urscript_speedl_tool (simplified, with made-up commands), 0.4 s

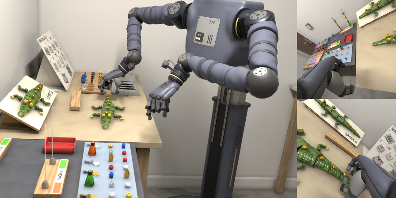R -155 491 1624, -5 100 -1, -99 -5 -12, 10, tips 18 29 106, 18 65 108, 6 43 74, -10 41 65, -22 40 58. L 70 424 1189, 0 100 0, 81 0 59, 34, tips 15 -13 124, 15 -80 125, 6 -43 74, -10 -41 66, -21 -39 60. Base. Camera 527, 3 29 96, 100 -9 0

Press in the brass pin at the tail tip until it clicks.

right: speedl(in_tool([0.000, 0.004, -0.006, 0.00, 0.00, 0.00]), a=5)
right: rq_move(227)
right: set_thumb([0.000, 0.000, 0.000])
right: set_index([0.000, 0.000, 0.000])
right: set_middle([0.000, 0.000, 0.000])
right: set_ring([0.000, -0.002, 0.002])
right: set_little([0.002, -0.003, 0.002])
left: speedl(in_tool([0.000, 0.000, 0.000, 0.00, 0.00, 0.00]), a=5)
left: rq_move(165)
left: set_thumb([0.000, 0.000, 0.000])
left: set_index([0.000, 0.000, 0.000])
left: set_middle([0.000, 0.000, 0.000])
left: set_ring([0.000, 0.000, 0.000])
left: set_little([0.000, 0.000, 0.000])
set_base([0.000, 0.000, 0.000])
